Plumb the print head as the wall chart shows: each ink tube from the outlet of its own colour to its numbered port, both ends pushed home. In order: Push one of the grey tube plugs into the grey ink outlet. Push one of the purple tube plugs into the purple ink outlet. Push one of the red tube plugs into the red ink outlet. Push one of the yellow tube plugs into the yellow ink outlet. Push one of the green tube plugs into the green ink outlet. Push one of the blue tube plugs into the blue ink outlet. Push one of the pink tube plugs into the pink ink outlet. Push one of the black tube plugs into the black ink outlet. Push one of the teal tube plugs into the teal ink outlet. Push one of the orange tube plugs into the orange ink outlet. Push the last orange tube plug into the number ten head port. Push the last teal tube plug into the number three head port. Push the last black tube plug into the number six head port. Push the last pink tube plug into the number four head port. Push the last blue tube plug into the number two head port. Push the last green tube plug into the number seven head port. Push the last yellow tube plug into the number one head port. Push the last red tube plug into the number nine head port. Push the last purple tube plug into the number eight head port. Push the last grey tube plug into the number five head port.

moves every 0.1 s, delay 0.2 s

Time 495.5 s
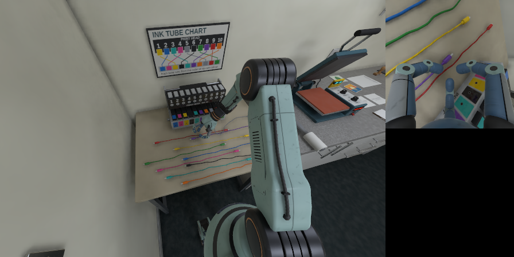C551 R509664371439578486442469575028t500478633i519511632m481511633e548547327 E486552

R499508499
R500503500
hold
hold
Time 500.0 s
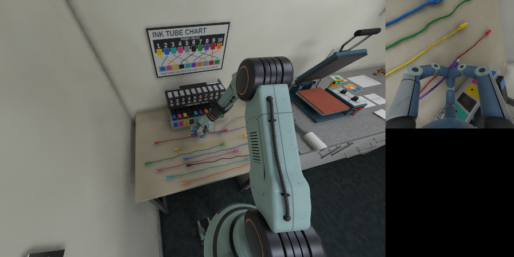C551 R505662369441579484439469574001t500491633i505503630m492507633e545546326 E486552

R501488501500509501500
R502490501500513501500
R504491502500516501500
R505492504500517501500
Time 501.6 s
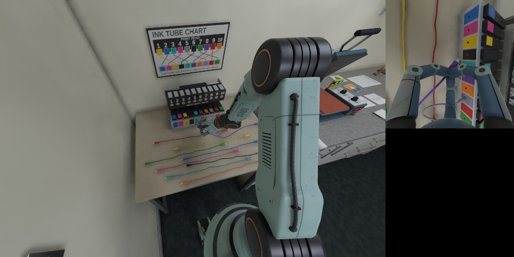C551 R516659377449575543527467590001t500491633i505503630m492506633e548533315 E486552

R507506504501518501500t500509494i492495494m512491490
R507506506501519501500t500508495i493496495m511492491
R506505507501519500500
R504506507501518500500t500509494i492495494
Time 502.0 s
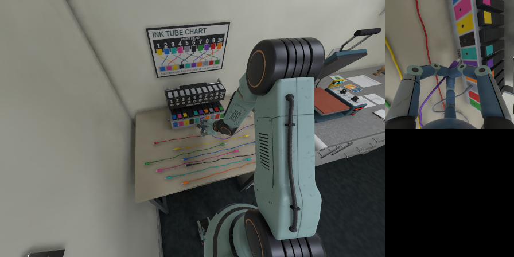C551 R520661380464574558555466577001t500491633i505503630m492506633e545534316 E486552

R503506508501517500500t500510493i491495493m513491489
R502504508501516500500t500511492i489494491m514490487
R501503508501514500500t500510493i491495493m513490489
R500504508501511500500t500509494i492495494m512491490
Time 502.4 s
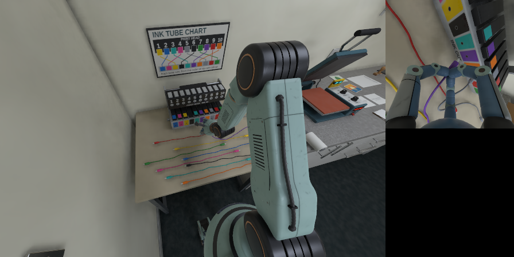C551 R522663384479573565572466561001t500491633i505503631m492507633e540536317 E486552

R498504510501508500500m511492491
R498504511
R498502507
R500501503500501500500
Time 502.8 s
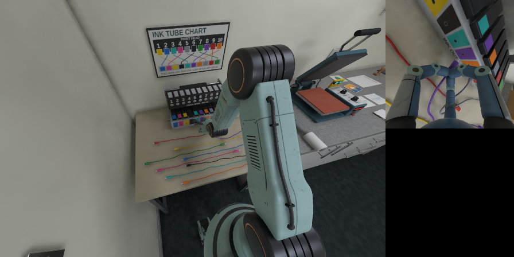C551 R522665388485572568577466554001t500491633i505503631m492507634e537538318 E486552

hold
hold
hold
R499499501
R499499503501501500500
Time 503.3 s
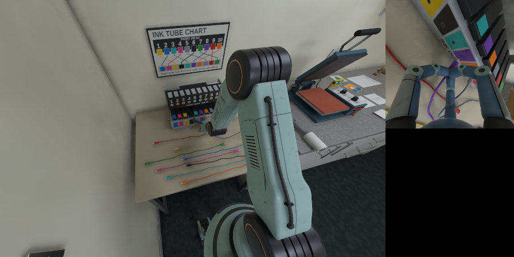C551 R522665389486572568578466553001t500491633i505503631m492507634e536539319 E486552

R499500503
R499500503
R499500505
R499500506
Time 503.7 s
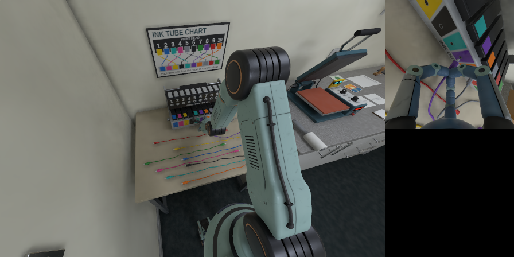C551 R521665390486572568578465552001t500491633i505503631m492507634e536539319 E486552

R498500507
R498499508
R498500509t500510493i491495493m513491489
R498500511i490494492m514490488
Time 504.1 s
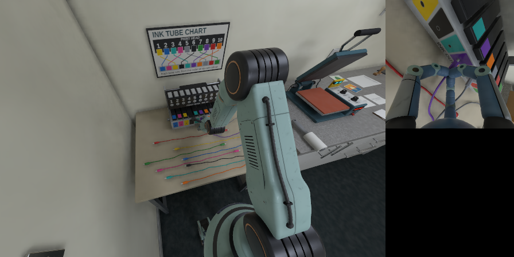C551 R521665392487572568578465552001t500491633i505503631m492507634e536540320 E486552

R497499512t500512491i489493490m515489486
R497499512i489493491
R498500509
Rt500512492
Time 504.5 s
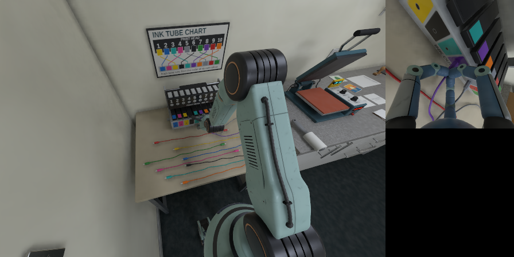C551 R520665394487572568578465552001t500491633i504503630m492506633e535540320 E486552

R499500505
R500500502
R500500500
R501500498
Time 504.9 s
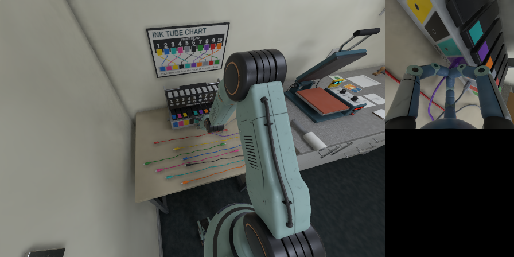C551 R520665394486572568578465552001t500490633i504503630m492506634e536540320 E486552

R501500498
Rt500509494i493496494m512492490
Rt500510493i491495493m513491489
Rt500511492i490494491m514490487
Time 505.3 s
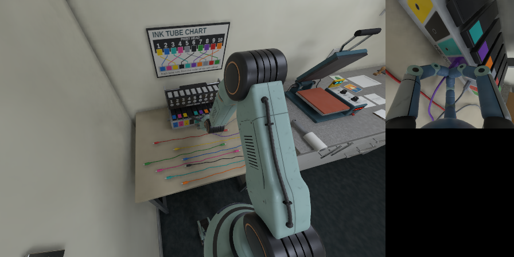C551 R520665393486572569578465552000t500491633i505503631m492506634e536540320 E486552

Rt500512491i488493490m515489486
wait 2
Rt500511492i490494491m514490487
Rt500504495i497498496m507494492
Rt500497498i505503500m498499497
Rt500495500i508504502m495501499
Rt500494501i507505503m494501500
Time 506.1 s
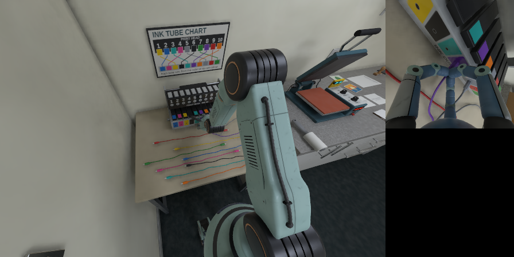C551 R520665393486572568578465552003t500490632i507504630m492506632e536540320 E486552

Rt500496501i505503502
Rt500499500m498501500
hold
hold
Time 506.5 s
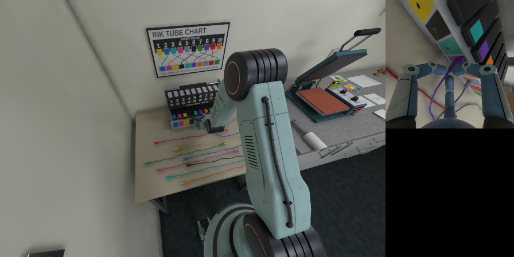C551 R520665393486572568578465552014t500485633i513507633m487507632e536540320 E486552

hold
R501493496t500498500i502501500m499501500
R500485492t500494500i505503500m495503500
R495479487500497500500
R488479484499494500500t500495500i504502500
R482485485499489500500t500497500i503502500m497502500
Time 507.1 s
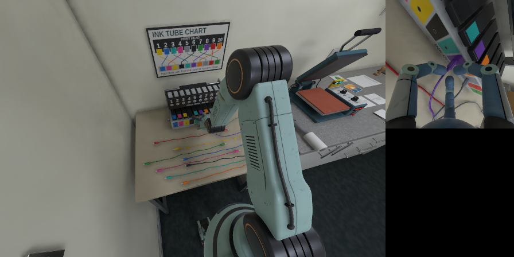C551 R520661390486572568578465552020t500482633i516509633m485509632e536535315 E486552

R476491487499485500500i502501500
R475496490499483500500
R474498492499482499500
R475500492498482499500
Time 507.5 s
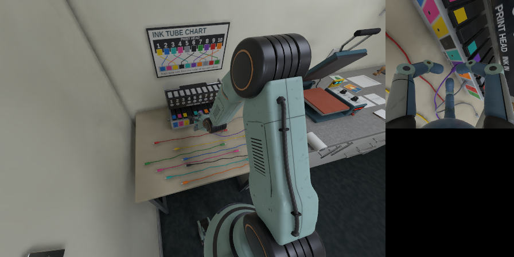C551 R510655384472572563564465568028t500478633i519511633m481511632e536531310 E486552

R475501492498482500500
R475502492499482500500
R475502492499481500500
R475502492499482500500
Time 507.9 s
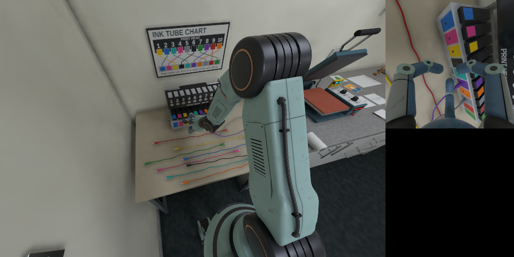C551 R500655380459574554546466582028t500478633i519511633m481511632e535531311 E486552

R475502492499482499500
R475502492499482499500
R476502492499482500500
R476502492499482500500
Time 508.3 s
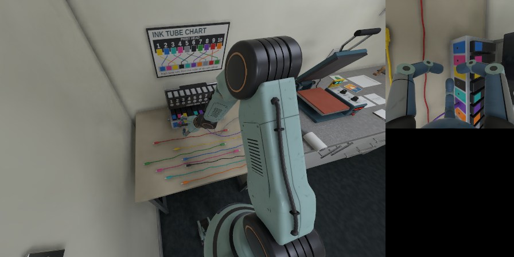C551 R488656376447575540521466592028t500478633i519511633m481511632e533533312 E486552

R475502492499482499500
R475503491499481499500
R475503491499481499500
R476503492500482499500
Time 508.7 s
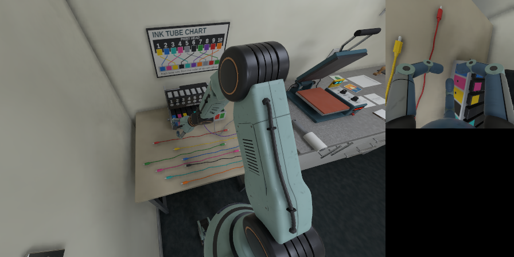C551 R477656372440576523495468594028t500478633i519511633m481511632e530537315 E486552

R475503492500482499500
R476504492500482499500
R476505492500482499500
R479507492499484499500
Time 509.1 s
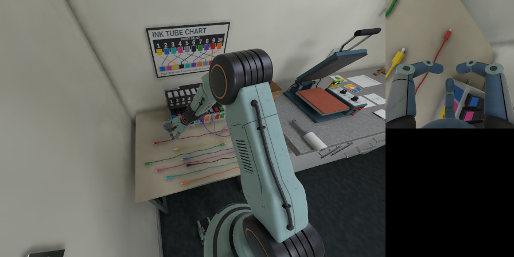C551 R466658368437578506469468590028t500478633i519511633m481511632e525541317 E486552

R480508493500485499500
R482511494500487500500
R483513495500490500500
R488512496500494500500
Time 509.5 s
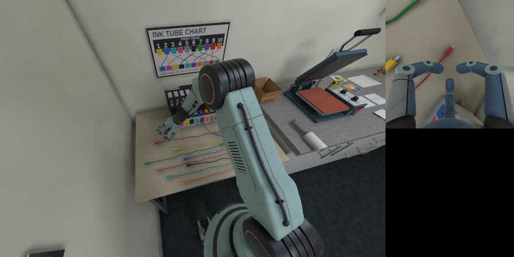C551 R457661364439579491448469579028t500478633i519511633m481511632e519548320 E486552

R492510498500497500500
R496507499
R499503500
R500501499
